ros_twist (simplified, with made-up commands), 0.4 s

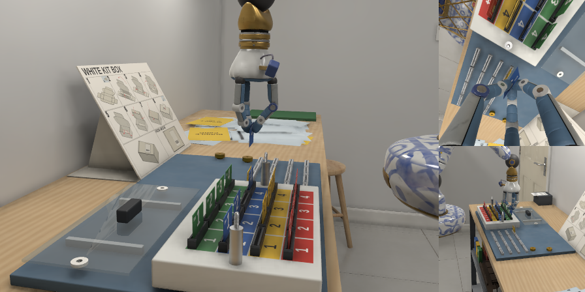R 481 -7 159, 1 1 -100, 100 0 1, 0, tips 0 -8 146, 6 4 146, -5 4 146. Base. Camera 360 818 298, 21 -95 -21, -97 -22 2

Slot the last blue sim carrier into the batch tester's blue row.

twist: {linear: {x: -0.022, y: 0.237, z: 0.019}, angular: {x: 0.00, y: 0.00, z: 0.00}}
gripper: {position: 0.001}
thumb: {thumb_x: 0.000, thumb_y: 0.000, thumb_z: 0.000}
index: {index_x: 0.000, index_y: 0.000, index_z: 0.000}
middle: {middle_x: 0.000, middle_y: 0.000, middle_z: 0.000}
cmd_vel: {linear: {x: 0.000, y: 0.000}, angular: {z: 0.000}}
